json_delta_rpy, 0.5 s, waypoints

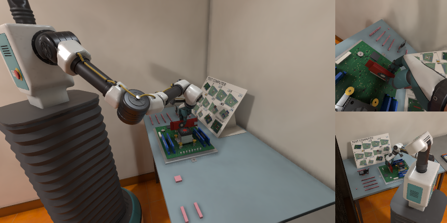R 422 -448 88, 2 -1 -100, 67 74 1, 8, tips 16 35 124, 24 59 125, 7 58 125, -10 43 56, -22 42 51. Base. Camera -285 -822 510, 75 52 -41, 54 -84 -6

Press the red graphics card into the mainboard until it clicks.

{"arm": {"position": {"x": -1.1, "y": 0.4, "z": -15.3}, "rotation": {"roll": 0.0, "pitch": 0.5, "yaw": 0.5}, "grip": 0.00, "thumb": {"thumb_x": 2.3, "thumb_y": 21.0, "thumb_z": -8.0}, "index": {"index_x": -2.5, "index_y": -9.2, "index_z": -2.6}, "middle": {"middle_x": -1.6, "middle_y": -10.1, "middle_z": -4.2}, "ring": {"ring_x": -0.1, "ring_y": 0.3, "ring_z": -0.1}, "little": {"little_x": 0.4, "little_y": 0.0, "little_z": -0.1}}, "base": {"forward": 0.0, "left": 0.1, "turn_left": 0.0}}
